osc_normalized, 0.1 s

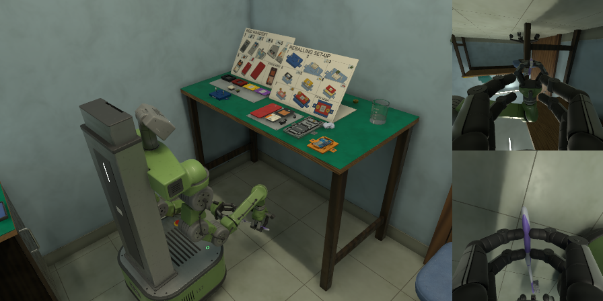R 455 -200 210, -1 1 -100, -97 -22 0, 5, tips 18 -11 130, 18 10 130, -18 10 130, -18 -11 130. L 406 -43 234, 22 -98 -1, 98 22 0, 39, tips 18 27 146, 18 -27 147, -18 -27 147, -18 27 147. Base. Camera -503 -1120 1585, 54 65 -54, 73 -68 -8

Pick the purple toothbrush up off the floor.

[0.000, 0.000, 0.000, 0.000, 0.000, 0.000, 1.00, 0.000, 0.000, 0.000, 0.000, 0.000, 0.000, 0.000, 0.000, 0.000, 0.000, 0.000, 0.000, 0.011, -0.038, 0.005, 0.000, 0.000, 0.000, 0.52, 0.000, 0.000, 0.000, 0.000, 0.000, 0.000, 0.000, 0.000, 0.000, 0.000, 0.000, 0.000, 0.000, 0.000, 0.000]
